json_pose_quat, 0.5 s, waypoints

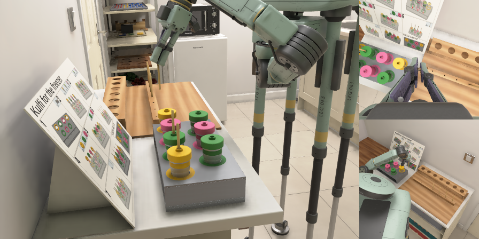R 657 -101 1107, 48 -12 -87, -24 -97 1, 4. Base. Camera 1230 656 1296, -60 -71 -37, -75 66 -4
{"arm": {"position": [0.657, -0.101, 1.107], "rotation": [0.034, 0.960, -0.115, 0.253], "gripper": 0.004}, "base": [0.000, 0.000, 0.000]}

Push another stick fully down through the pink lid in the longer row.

{"arm": {"position": [0.744, 0.048, 1.113], "rotation": [0.020, 0.964, -0.068, 0.255], "gripper": 0.000}}
